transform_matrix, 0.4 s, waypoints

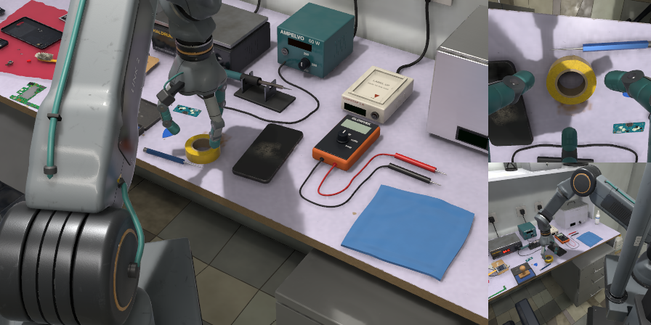R 235 544 60, 0 0 -100, -34 94 0, 76, tips 0 -46 147, 40 23 146, -40 23 146. Camera 166 -547 874, 10 77 -64, 99 -16 -4
matrix: -0.941 -0.340 -0.005 0.235 -0.340 0.941 -0.002 0.544 0.005 0.000 -1.000 0.060; gripper: 0.076; thumb: 0.000 -0.046 0.147; index: 0.040 0.023 0.146; middle: -0.040 0.023 0.146

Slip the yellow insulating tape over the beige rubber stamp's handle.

matrix: -0.940 -0.341 -0.004 0.235 -0.341 0.940 0.000 0.544 0.003 0.001 -1.000 0.017; gripper: 0.077
